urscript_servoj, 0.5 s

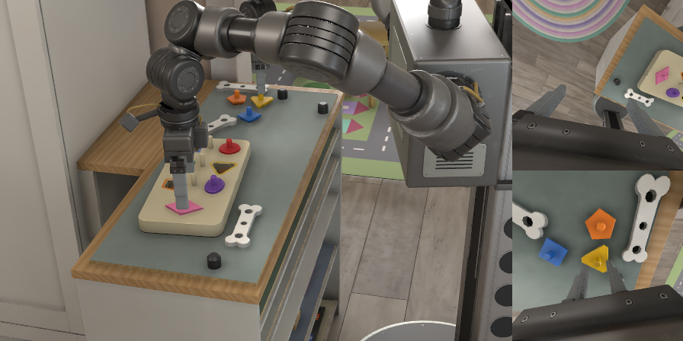R joints 124 66 -133 111 -75 8 -52, 427 -487 63, 0 0 -100, 6 -100 0, 31. L joints 137 31 -132 92 -75 38 141, 540 331 259, 0 0 -100, 0 -100 0, 110. Torso joints 639. Base. Camera 367 1593 1024, 3 -86 -51, -100 -2 -4
servoj([2.1662, 1.1535, -2.3242, 1.9457, -1.3053, 0.1409, -0.9115]) # right
rq_move(184) # right
servoj([2.3928, 0.5426, -2.3117, 1.6080, -1.3075, 0.6689, 2.4637]) # left
rq_move(0) # left
set_torso([0.639])
set_base([0.000, 0.000, 0.0000])

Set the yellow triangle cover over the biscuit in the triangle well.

servoj([2.0941, 1.1564, -2.3280, 1.9351, -1.2456, 0.0922, -0.9172]) # right
